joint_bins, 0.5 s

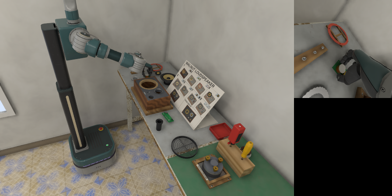R joints 66 25 -97 91 28 -65 72, 573 0 25, 2 -14 -99, 98 19 0, 38, tips 15 20 124, 24 73 125, 6 74 125, -10 40 66, -22 39 60. Torso joints 771. Base. Camera -82 -1285 898, 36 70 -62, 90 -44 3

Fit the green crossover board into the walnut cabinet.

128 128 128 128 128 128 128 69 128 131 128 128 123 128 128 123 128 128 128 128 128 128 128 128 128 128 128
